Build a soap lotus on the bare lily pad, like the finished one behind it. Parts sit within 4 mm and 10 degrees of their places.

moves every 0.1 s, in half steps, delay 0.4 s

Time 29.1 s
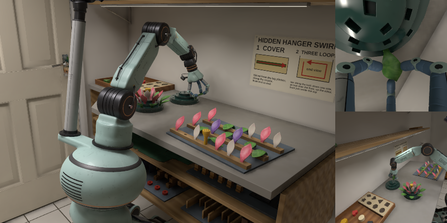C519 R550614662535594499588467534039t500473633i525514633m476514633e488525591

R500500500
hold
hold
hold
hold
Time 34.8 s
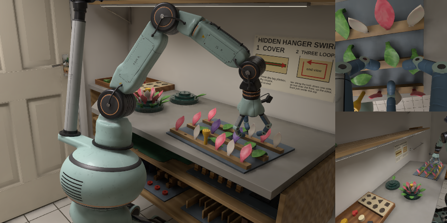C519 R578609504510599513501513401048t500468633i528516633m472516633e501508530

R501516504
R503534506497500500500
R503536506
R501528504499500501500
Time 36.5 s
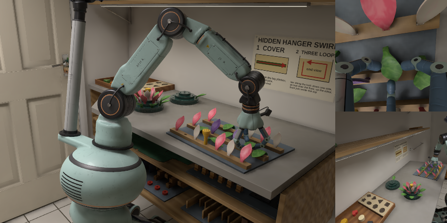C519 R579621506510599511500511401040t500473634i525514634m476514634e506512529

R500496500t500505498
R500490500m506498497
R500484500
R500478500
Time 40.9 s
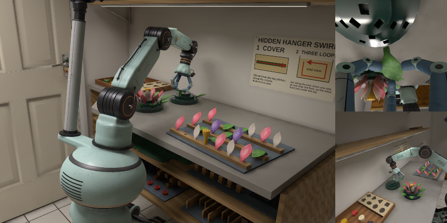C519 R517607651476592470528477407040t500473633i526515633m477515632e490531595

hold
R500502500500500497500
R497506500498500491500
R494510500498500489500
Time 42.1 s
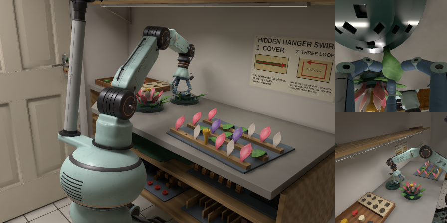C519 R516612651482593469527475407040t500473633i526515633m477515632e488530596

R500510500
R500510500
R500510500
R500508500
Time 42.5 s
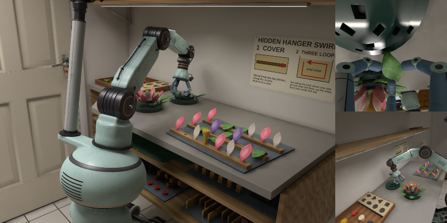C519 R516613651481593469527475407040t500473633i526515633m477515632e488531596

hold
R500500500
hold
hold
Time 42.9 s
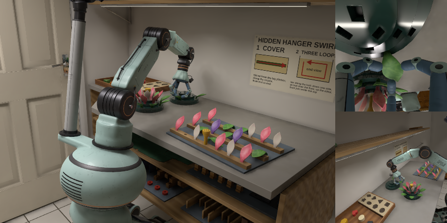C519 R516616651482593469527475407040t500473633i526515633m477515632e489531596

hold
hold
hold
Rt500502499i495497498m503499499
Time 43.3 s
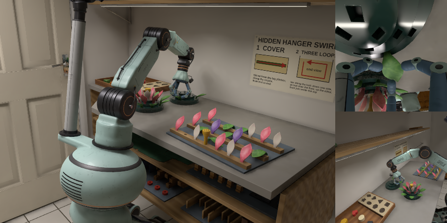C519 R516616651482593469527475407040t500474632i525515633m476515632e489531596

Rt500501500i499499500m501500500
R501500499t500498500i501501500m499501500
Rt500496500i503502500m497502500
Rt500496500i503502501m496502501
Rt500497501
Rt500498501i501500500
Rt500498501m499500500
hold
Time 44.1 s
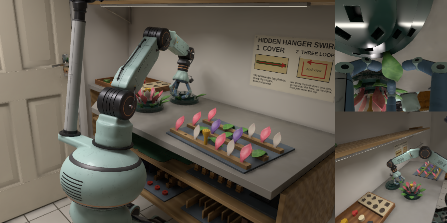C519 R516616651482593469527475407045t500471632i527517634m474516633e489531596

Ri500499500
R500498500
R501494501
R503490503
R504484504
R504480507
R504476507
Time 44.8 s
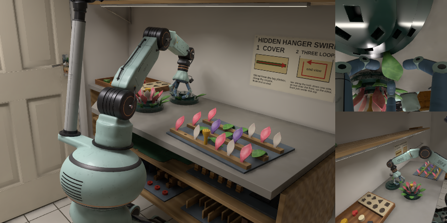C519 R516615651482593469527475407050t500467634i529516634m472517633e489531596

R507476505
R512474495
R519476480500498500500t500508499i493496499m507495499
R526480457501492501500t500512499i489494499m510494499
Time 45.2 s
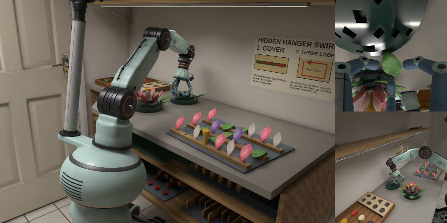C519 R517612652482593469527475407050t500467633i529516634m472517633e489531596

R534484436503486506500i491495499
R546484414505474512500t500506500
R552486400508464517500t500501499i498499498m501499499
R551490399509456519500t500499500i499499500m501499500
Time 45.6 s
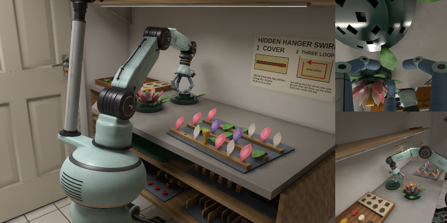C519 R520606649482593469528475407042t500472633i526514634m475514633e489528593

R551492399510452520500t500499499i498499499m502499499
R549492400510452520500t500502499i495498498m505497498
R551492399510452520500t500501500i499500500m501500500
R551492399512450522500t500501500i499500500m501500500
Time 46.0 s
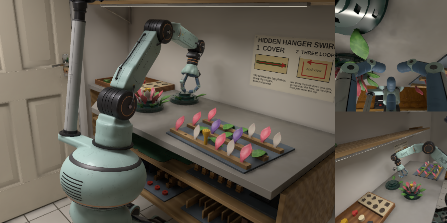C519 R528604633480593470546482413027t500480633i519511632m481511632e491521584

R549494400512450522500t500500501i502501501m498501501
R551494402512452522500
R551496402513452520500
R551496402513452520500
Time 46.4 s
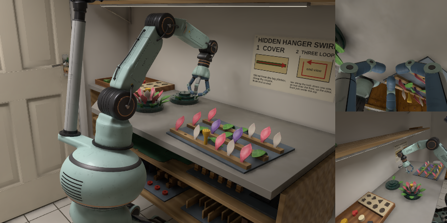C519 R539602610476593470575498434022t500480632i516509631m484509631e493515573

R549494400513452520500i500500501
R549496400515452522500
R551498399516450520500
R551498399516452520500
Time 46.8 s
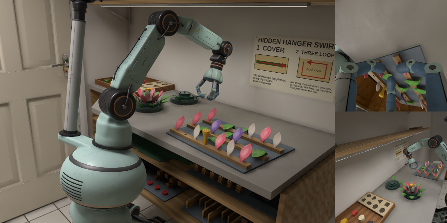C519 R550601588472591471592518466024t500480632i517510632m483510632e497513566

R551496399516452520500
R551498399516452520500
R551500399515454519500
R550502397515462516500
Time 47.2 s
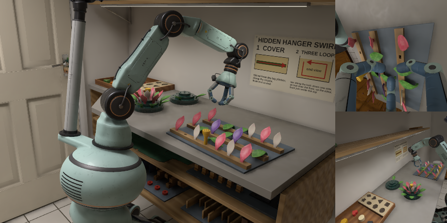C519 R561600566468590471594534504024t500480633i517510633m483510632e502514559

R545506404511472512500
R533508421505482506500
R518512443503492503500
R503518462
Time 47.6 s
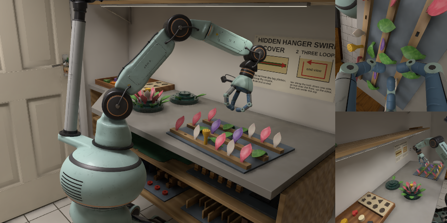C519 R572599543464589471580545540024t500480633i517510633m483510632e511518551

R494522476
R493516487
R495510494
hold
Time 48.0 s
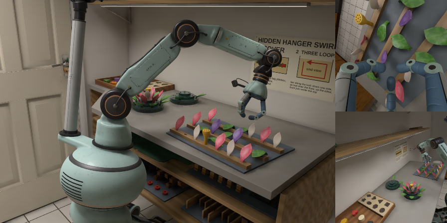C519 R579601525463588472570547554024t500480633i517510633m483510632e518523543

hold
R492512494500498500500
R485526487500496500500
R482532484
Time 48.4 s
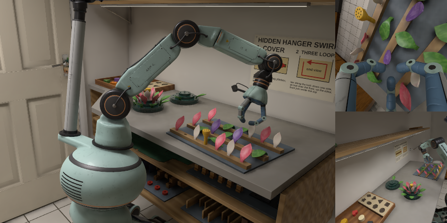C519 R578605522463588472570547554024t500480633i517510633m483510632e518523543

R482530487
R485524489
R489516491
R495510494
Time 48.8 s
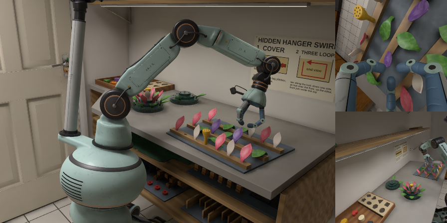C519 R575608520463588471569547555024t500480633i517510633m483510632e517522542

R496506498
hold
R500500500
Rt500505500i496497500m504498501
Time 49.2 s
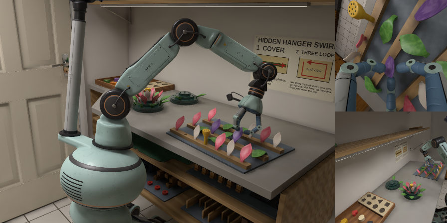C519 R573613518464588471569547555024t500480633i517510633m483510632e516521542

hold
Rt500505500i495497500m504498500
Rt500504500i495497500m505497500
Rt500504500i495497500m505497500
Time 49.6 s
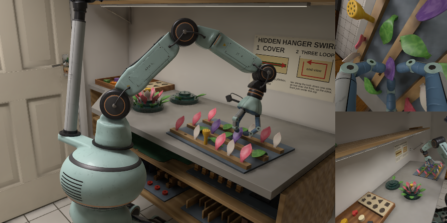C519 R572614518464588471569547555024t500480633i517510633m483510632e516521542

Rt500504500i495497500
Rt500504500i495497500m505497500
Rt500499500i499500499m505497499
Rt500502498i497498497m503498497
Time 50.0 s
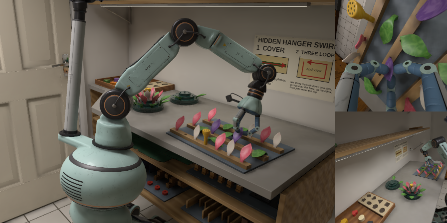C519 R572614518464588471569547555009t500487633i511506633m489507633e516521542

Rt500504497i495496495m504497496
Rt500505497m503498496
R500498500t500505497m503497497
R501494501
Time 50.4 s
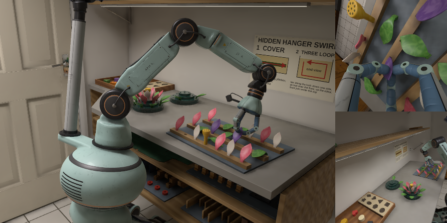C519 R572613518464588471569547555005t500488633i508505633m492505633e516521542

R501486501i496496497
R501480501
R500478500
R500478500
R500486500
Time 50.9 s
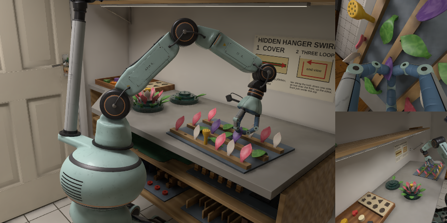C519 R572613518463588471569547555004t500488633i507505632m493505632e516521542

hold
Ri497495497
hold
R500498500
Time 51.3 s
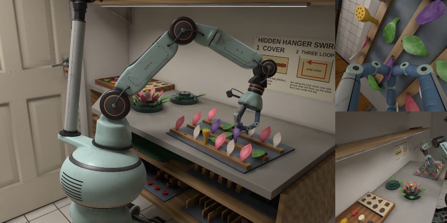C519 R572608518464589471570546555003t500488633i507505632m493505632e515520542

R500490500
R501482499
R509484492497500500500
R518488481494500503500m502496498
R528496471493498507500
